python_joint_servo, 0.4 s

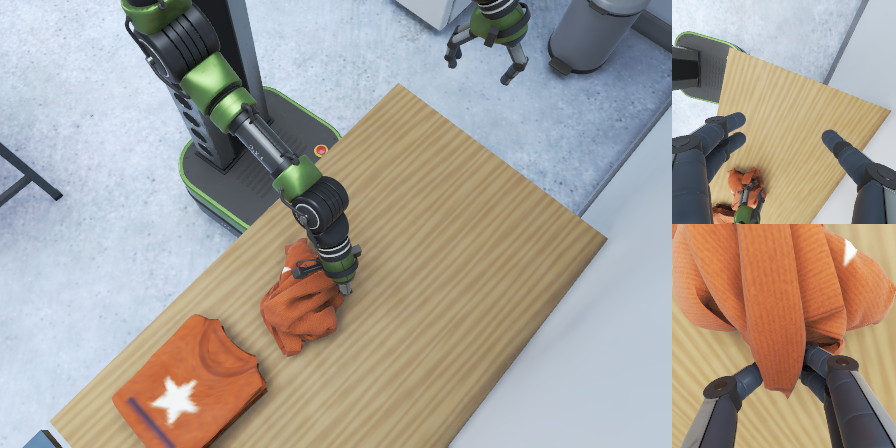R joints 8 8 65 -23 -37 -146, 546 -313 51, 0 0 -100, -88 48 0, 0, tips 0 -10 146, 12 7 146, -12 6 147. L joints -18 10 105 -18 -79 -155, 560 97 304, 0 0 -100, 99 16 0, 80, tips 0 49 146, 12 -48 147, -12 -48 147. Torso joints 816. Base. Camera 706 -540 1102, -20 28 -94, 80 60 1
right.servo_j([0.140, 0.138, 1.136, -0.394, -0.643, -2.542])
right.gripper.move(0.000)
right.move_thumb(0.000, -0.010, 0.146)
right.move_index(0.012, 0.007, 0.146)
right.move_middle(-0.012, 0.006, 0.147)
left.servo_j([-0.320, 0.177, 1.838, -0.311, -1.380, -2.700])
left.gripper.move(0.080)
left.move_thumb(0.000, 0.049, 0.146)
left.move_index(0.012, -0.048, 0.147)
left.move_middle(-0.012, -0.048, 0.147)
torso.move(0.816)
base.move(0.000, 0.000, 0.000)

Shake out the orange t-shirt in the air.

right.servo_j([0.128, 0.059, 1.378, -0.352, -0.750, -2.588])
right.move_thumb(0.000, 0.025, 0.122)
right.move_index(0.012, -0.020, 0.131)
right.move_middle(-0.012, -0.021, 0.130)
